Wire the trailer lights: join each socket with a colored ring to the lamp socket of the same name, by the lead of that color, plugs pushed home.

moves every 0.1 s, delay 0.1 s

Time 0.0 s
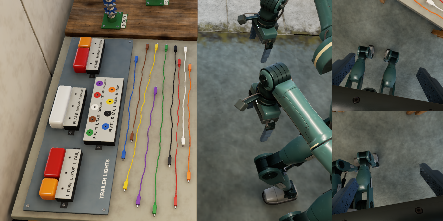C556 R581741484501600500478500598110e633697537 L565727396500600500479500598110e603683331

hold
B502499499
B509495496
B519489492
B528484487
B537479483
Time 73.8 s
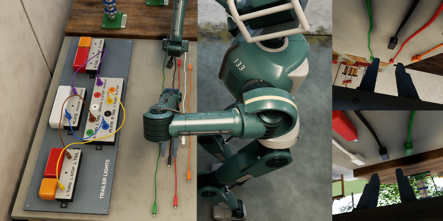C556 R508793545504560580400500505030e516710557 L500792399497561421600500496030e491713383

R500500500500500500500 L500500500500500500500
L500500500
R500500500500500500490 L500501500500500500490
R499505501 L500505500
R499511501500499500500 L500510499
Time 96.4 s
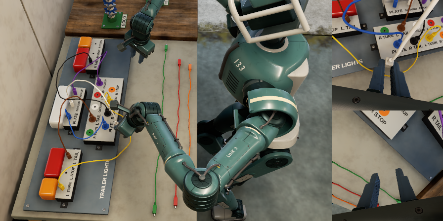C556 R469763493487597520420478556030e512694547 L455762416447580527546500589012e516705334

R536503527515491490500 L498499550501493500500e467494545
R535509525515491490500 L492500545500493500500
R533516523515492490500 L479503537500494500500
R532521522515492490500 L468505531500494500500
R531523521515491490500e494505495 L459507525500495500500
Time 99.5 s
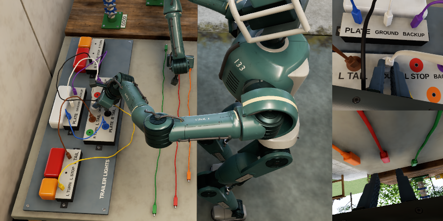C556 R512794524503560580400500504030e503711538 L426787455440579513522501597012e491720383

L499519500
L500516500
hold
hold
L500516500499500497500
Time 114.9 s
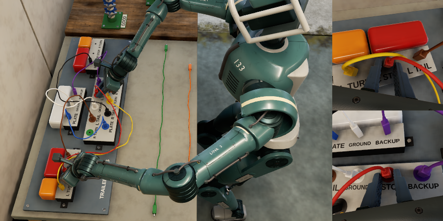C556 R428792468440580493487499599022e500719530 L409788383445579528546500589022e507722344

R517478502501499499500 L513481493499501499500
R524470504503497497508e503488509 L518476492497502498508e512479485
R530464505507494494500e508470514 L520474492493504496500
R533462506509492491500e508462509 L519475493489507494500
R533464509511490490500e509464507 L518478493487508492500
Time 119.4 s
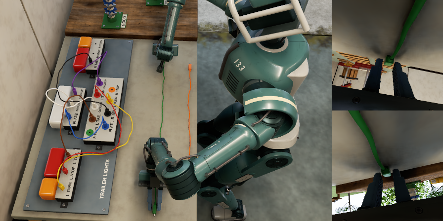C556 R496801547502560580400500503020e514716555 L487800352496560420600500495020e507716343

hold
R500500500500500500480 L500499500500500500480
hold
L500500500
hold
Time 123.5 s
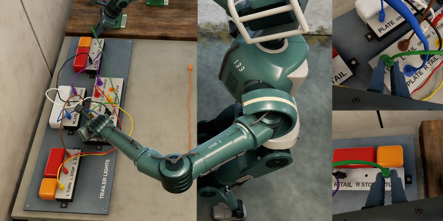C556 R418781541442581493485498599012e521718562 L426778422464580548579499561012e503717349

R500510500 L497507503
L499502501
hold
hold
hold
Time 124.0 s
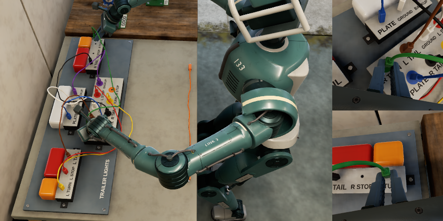C556 R417786541440580493487500599012e521720562 L424782424463580548579500561012e501719352

hold
hold
hold
hold
hold
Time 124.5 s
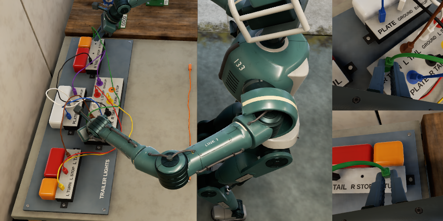C556 R417786541441580493487500599012e521720562 L424782424463580548579500561012e501719352

hold
R499503499500500501500 L500503500
R499507499500500502500 L500507499501500501500
R499511499500500502500 L500510500
R500512500 L500510500
R500513500 L500512500
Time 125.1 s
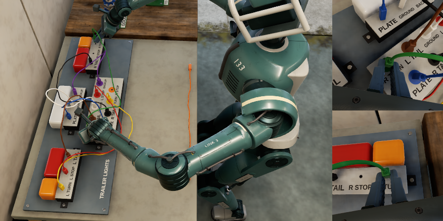C556 R417789541439579493487499599012e521721562 L424785424463579549579500561012e502721352

R500515500500500499500 L500515500499500499500
R500517500500500498500 L500517500
R500519500500500497500 L500519500498500498500
R500517500 L500519500
hold
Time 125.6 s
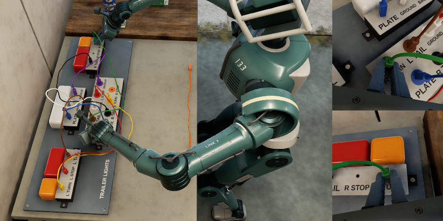C556 R417792541438578492487499599012e520723561 L424788424462578549579501561012e501723353

hold
hold
hold
hold
hold
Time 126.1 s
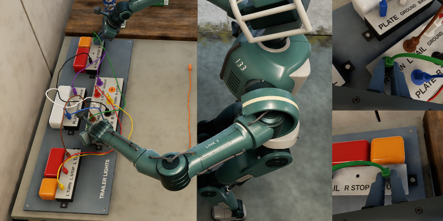C556 R417792541438578492487499599012e520724561 L424788424462578549579500561012e501723353

hold
hold
hold
hold
hold
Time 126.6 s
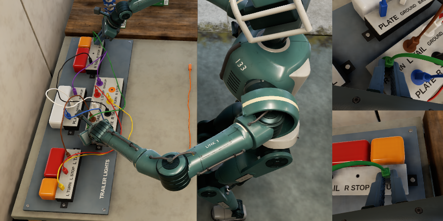C556 R417792541438578492487499599012e520724561 L424788424462578549579500561012e501723353

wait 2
R500512500 L500512500
R500508500500500498500 L500509500
R500505499 L500505500499500499500
R500502499500500499510 L500502499500500500510
R500501499 L500501499
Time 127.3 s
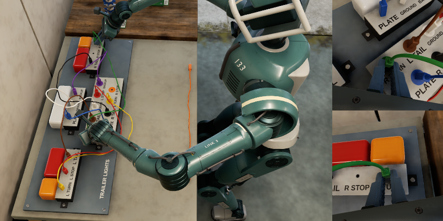C556 R417792541438578493487499599012e520723561 L424788424462579549579500561012e501723352

R499499500
hold
R501499500
R504495500 L502496498
R509489501 L505491494
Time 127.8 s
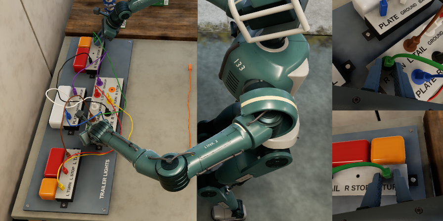C556 R417792540439579492487500599022e520723561 L424788424462579549579500561022e502723352

R516481501502499499500e512486512 L509482489499500499500
R522475500504497497508e516481514 L513477487497501499508e508481485
R525471498506494494500 L517474487493503498500
R526472497509492491500 L520476489489504496500
R525474496511490489500 L521477491486505495500
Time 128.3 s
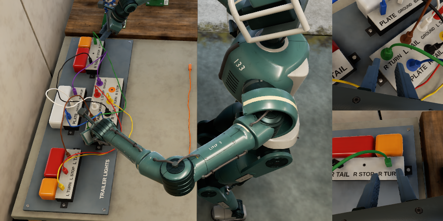C556 R426781541442581494483495598030e527716567 L430779419464582545580502559030e505716346

R525475495512489488500 L522478491485505495500
R526476494512489488500 L523479491485506495500
R528478494513489488500 L524481491484506495500e501474505
R532484493513489488500e504482500 L527485490484506494500
R535490492512490488500 L531489488484505494500
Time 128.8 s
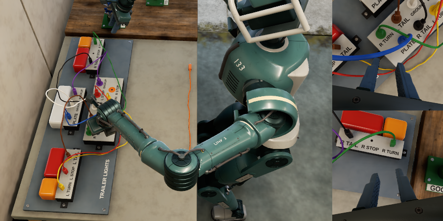C556 R439768538459591504463480591030e529708569 L442768414475594525586510550030e506703346

R537495490512490488500 L534494485484505495500
R539497489513490488500 L535496484484505495500
R539498489513489488500 L535497485485506494500
R539498489512489487500 L535497485485506494500
R539498489512490487500 L535497484484505495500e504485502
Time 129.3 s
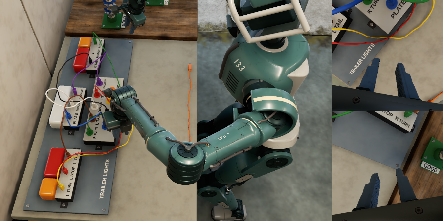C556 R458764534477595519442470576030e531702569 L459764406485599499591514538030e509695346

R539498489512490488500 L536496484484505495500
R539498489512489488500e496490495 L536496485484506494500
R539499489512489488500e494490493 L536498485484506494500
R539503489513490488500e491493492 L535503485484505495500
R540510490513490488500e488497490 L536509486485505495500
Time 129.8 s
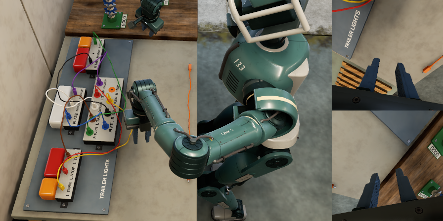C556 R479762529491593537422470556030e530698567 L478762398493596472596514524030e510689347

R540517490512490488500e485500488 L536516486485505495500
R540521489512490488500 L537520486484505494500
R540523489512490488500 L537522487484506494500
R540524489512490488500 L537523487484506495500
R541524490512490488500 L538523487484505495500e481511527
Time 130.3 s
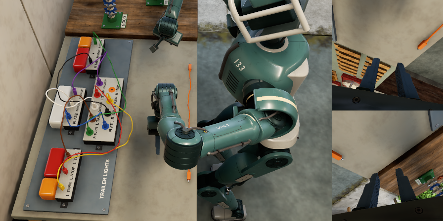C556 R500770523500583556409478534030e521699560 L497770391497585447599511511030e506689353

R540523490513490488500 L537522487484505495500
R537524490512490488500e467513458 L534523488485505495500
R534526490511491488500e468513453 L529525489487505495500
R525528492510492490500 L520527493489504496500
R515530495508494492500 L511528496491503497500
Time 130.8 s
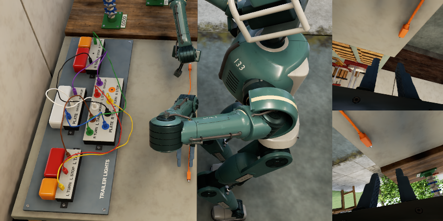C556 R519782518504567574401492512030e505706541 L515783384497567426600504499030e496699369

R506526498505496495500 L504523499494502498500
R501518500502497497500 L501516500
R500509500 L500508500
L500503500500500500500
hold
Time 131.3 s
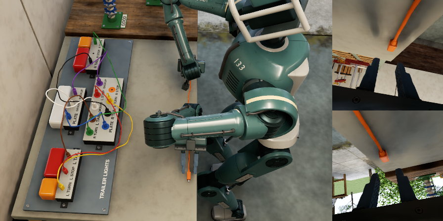C556 R523793517503560580400500504030e500716531 L518793383497560420600500496030e492710377

hold
R500505500500500500490 L500505501500500500490
R500511500501499500500 L500510501
R500515501 L500515501
R499515501500498500500 L500515500
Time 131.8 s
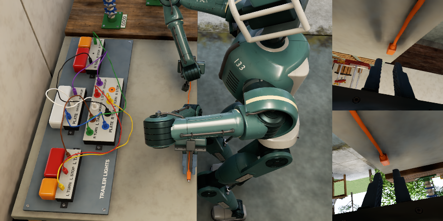C556 R524796517503560580400500504020e500718531 L517795383497560420600500496020e492712378

R500513500 L500512500
R500509500 L501509500
hold
hold
R500500500
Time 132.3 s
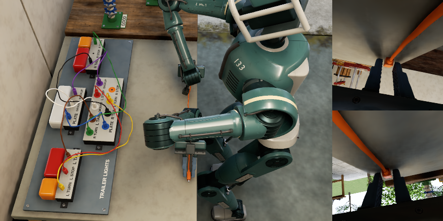C556 R523801517502560580400500502020e500722529 L518800383497560420600500496020e492717379

R500500500500500500480 L499500500500500499480
hold
L500500500
hold
hold
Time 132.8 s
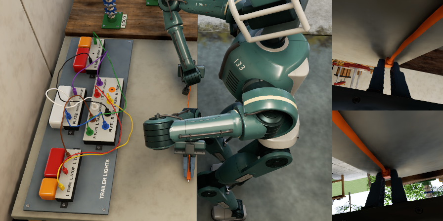C556 R523801517502560580400500502012e500722529 L517800383497560420600499496012e492717379

hold
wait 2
R499494500498502502500 L500494501502499501500
R498486500496503503500 L498486501505498503500
R493475500493505505500 L494475503508495505500
R487467500490507507500 L490467505511493507500
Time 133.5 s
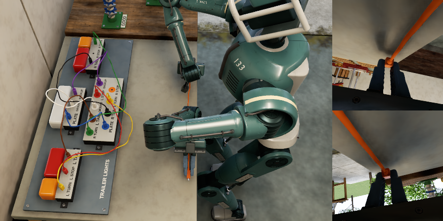C556 R523797517502563577400498505012e500719532 L517797384497564423600502498012e492714377

R480461501487508509500 L485462506513491508500
R475460502486509510500 L482462507515491508500
R471461503486509511500 L478463510516490508500
R468463503486509510500e535471535 L475465513515490509500e525470469
R461469504486509510500e533480529 L470470518515490509500e520478479
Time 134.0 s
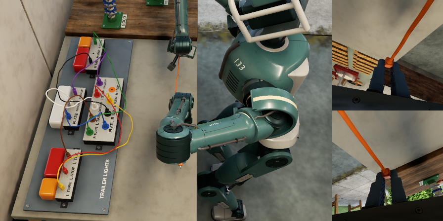C556 R511778518501580560404484523012e512701551 L508777388498581441597515517012e501695358

R453475504486510510500e527489523 L466476524515491509500e513486487
R447480505486510511500e520496517 L461481529515491509500e506493494
R444482505486509511500e514499512 L459484532515490509500e502496500
R444483505485509511500e509501508 L458484533516490509500e500498502
R444483505485509511500e505501505 L458484532516491510500e499498504
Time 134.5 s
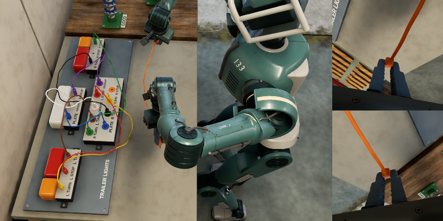C556 R485766520494593537413477544012e525695562 L489766402492593464590522539012e507688352

R444484504486509511500 L458485533515491510500
R444485504486509511500 L460486535515491509500
R447489505486509510500 L463491541515491509500
R450494505486509511500 L467496546515491509500
R455500504485510511500e495508499 L471501551514491509500e486505527
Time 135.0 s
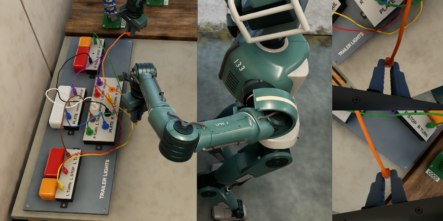C556 R457759522482597515427477564012e525697563 L469759421481597488578522559012e505688357

R457504504485510511500e495509499 L474503554514491509500e486505531
R458505505486510511500e494511498 L475505557514492509500e486508533
R459506505486509510500e493513497 L475505557514492508500e487510534
R459506504485509510500e492514496 L475505556514492508500e488511535
R459506504485510511500 L476505556514492508500e490512536
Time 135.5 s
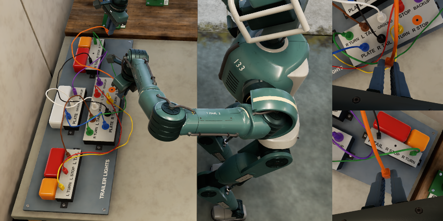C556 R435760525465593494444484581012e522702562 L455760449467594508564516575012e497692373

R463511504487509510500 L477507553514492509500e492513535
R470518503488508509500 L478511548513492508500
R479528501490506507500 L483521536511493507500
R486537500492505505500 L488530525510495506500
R491541500494504504500 L493537514508496506500
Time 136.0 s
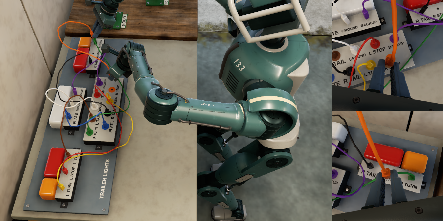C556 R419770527450584481457495590012e518711560 L444767473453585523552506585012e493699390

R494539500495504504500 L495538508507496504500
R496530500496503503500e499514498 L497530504505497503500e498518505
R497520500498502502500e498508498 L498520502503498502500e499510503
R499510500e498504498 L500509501
Re501502500
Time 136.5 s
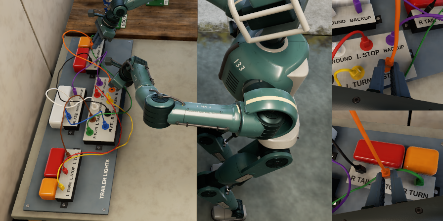C556 R416785527444580478462499593012e517720559 L442782476447580528547500588012e491710393

L500500500
hold
hold
hold
hold
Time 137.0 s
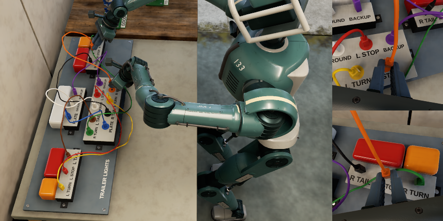C556 R416786526444580478462499593012e517720558 L442782476447580528547500588012e491710394

hold
hold
hold
hold
hold
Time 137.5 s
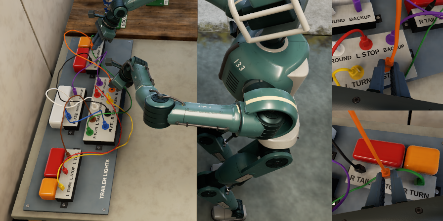C556 R416785526444580478462499593012e517720558 L442782476447580528547500588012e491710394

R505500501499500500500
R510500502
R514499504
R516499504
R515499503
R513499502
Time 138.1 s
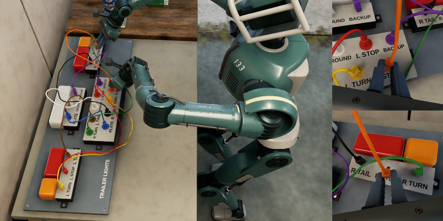C556 R422785528444580477462500593012e521719563 L442782476447580528547500588012e491710394

R507500501
hold
hold
hold
hold
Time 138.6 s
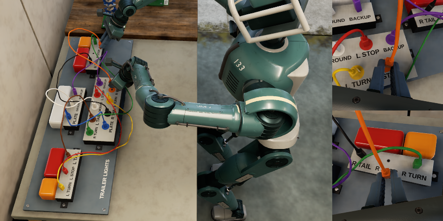C556 R425785528444580477462500593012e524719565 L442782476447580528547500588012e491710394

hold
hold
R496504499
R491507498
R486506496e488501489
R483502496
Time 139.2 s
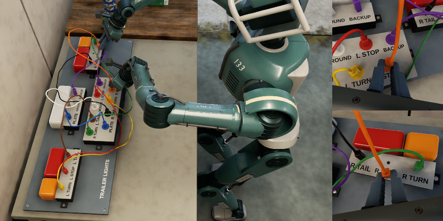C556 R423787528444580477462500593012e522720564 L442782476447580528547500588012e491710394

R484499496
R487498497
R493498498
L500500500
R500500500
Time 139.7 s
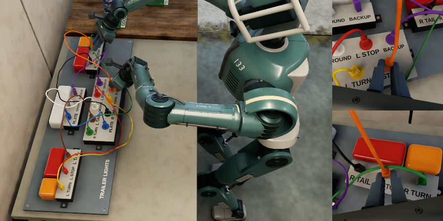C556 R416787526444580477462500593012e517721558 L442782476447580528547500588012e491710394

hold
hold
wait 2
R500503500501500501500 L500504500501500501500
R500506500 L500508499
R500509500501500500500 L500511499501500501500
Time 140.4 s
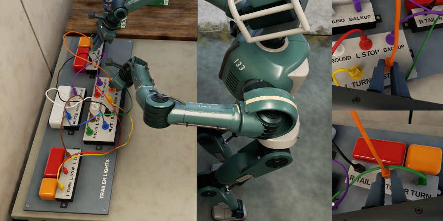C556 R416787526444580478462500593012e517721558 L442782476446580528547500588012e491711394

R499509500 L499511499
R499511500501500500500 L500514500
R500515501501500499500 L500516500500500499500
R500518501501500498500 L500517500
R500520501 L500518500499500497500
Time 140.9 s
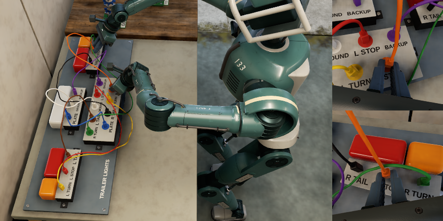C556 R416790526443579478462498593012e516723557 L441787476445578529546499589012e491715394

R500520501 L500516500
hold
R500518501501500496500
hold
hold
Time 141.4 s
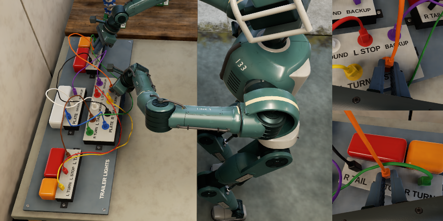C556 R416792526443579478462498593012e516724557 L441788476445578530546499589012e491716394

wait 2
R500512501 L500512500
R500509501501500498500 L500509500499500498500
R500505501 L500505500499500499500
R500502501500500499510 L499502500499500499510
hold
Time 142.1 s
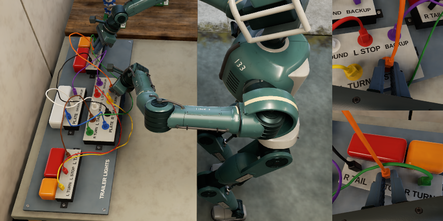C556 R416792526443580479462498593012e516724557 L441788476445578529546499589012e491716394

R499501500 L499501500500500500500
hold
R501499500 L501499500
R503496501 L504496498
R506492502 L508490496e500487496
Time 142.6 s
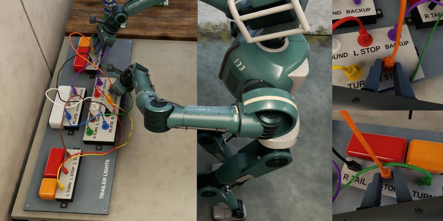C556 R416792526444580478462498593022e516724557 L441788476446579529546499589022e491716393

R511484504 L513479493e501479489
R516477505500500500508e513485515 L518470491500500499508
R518471505e517480517 L521463488499500499500
R519467503500499499500e517480515 L522461485499501499500e502482490
R520467503 L521466477499501498500e507475471
